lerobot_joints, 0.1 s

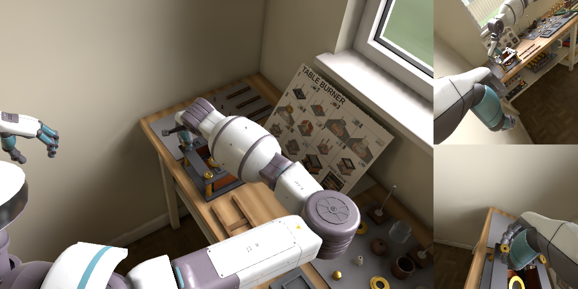R joints 109 61 -87 115 66 -57 35, 716 -211 135, -1 1 -100, 91 42 0, 16, tips 20 39 152, 34 78 154, 8 74 154. L joints 121 75 -83 137 97 -60 4, 500 177 256, 1 0 -100, -50 86 -1, 58, tips 21 -19 153, 30 -97 154, 6 -97 155. Torso joints 453. Base. Camera -123 -447 1100, 66 10 -75, 15 -99 0
{"right_j1.pos": 109.2, "right_j2.pos": 61.1, "right_j3.pos": -86.7, "right_j4.pos": 114.6, "right_j5.pos": 66.4, "right_j6.pos": -57.2, "right_j7.pos": 35.0, "right_grip.pos": 14, "right_thumb_x.pos": 20.1, "right_thumb_y.pos": 39.5, "right_thumb_z.pos": 152.3, "right_index_x.pos": 33.7, "right_index_y.pos": 77.8, "right_index_z.pos": 154.4, "right_middle_x.pos": 8.4, "right_middle_y.pos": 74.3, "right_middle_z.pos": 153.5, "left_j1.pos": 121.2, "left_j2.pos": 74.6, "left_j3.pos": -82.9, "left_j4.pos": 136.9, "left_j5.pos": 97.3, "left_j6.pos": -59.9, "left_j7.pos": 3.8, "left_grip.pos": 49, "left_thumb_x.pos": 21.5, "left_thumb_y.pos": -19.0, "left_thumb_z.pos": 153.3, "left_index_x.pos": 29.8, "left_index_y.pos": -97.4, "left_index_z.pos": 154.4, "left_middle_x.pos": 6.0, "left_middle_y.pos": -97.2, "left_middle_z.pos": 154.6, "t1.pos": 453.0, "forward.pos": 0.0, "left.pos": 0.0, "turn_left.pos": 0.0}

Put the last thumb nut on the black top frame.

{"right_j1.pos": 102.0, "right_j2.pos": 57.4, "right_j3.pos": -78.2, "right_j4.pos": 118.4, "right_j5.pos": 51.1, "right_j6.pos": -74.5, "right_j7.pos": 61.9, "right_grip.pos": 1, "right_thumb_x.pos": 26.1, "right_thumb_y.pos": 58.5, "right_thumb_z.pos": 146.2, "right_index_x.pos": 31.7, "right_index_y.pos": 64.8, "right_index_z.pos": 150.4, "right_middle_x.pos": 8.5, "right_middle_y.pos": 69.3, "right_middle_z.pos": 151.6, "left_j1.pos": 121.2, "left_j2.pos": 74.6, "left_j3.pos": -82.9, "left_j4.pos": 136.8, "left_j5.pos": 97.4, "left_j6.pos": -59.8, "left_j7.pos": 3.6, "left_grip.pos": 49, "left_thumb_x.pos": 21.6, "left_thumb_y.pos": -19.0, "left_thumb_z.pos": 153.3, "left_index_x.pos": 30.3, "left_index_y.pos": -97.7, "left_index_z.pos": 154.8, "left_middle_x.pos": 6.0, "left_middle_y.pos": -96.9, "left_middle_z.pos": 154.1, "t1.pos": 452.5, "forward.pos": 0.0, "left.pos": 0.0, "turn_left.pos": 0.0}
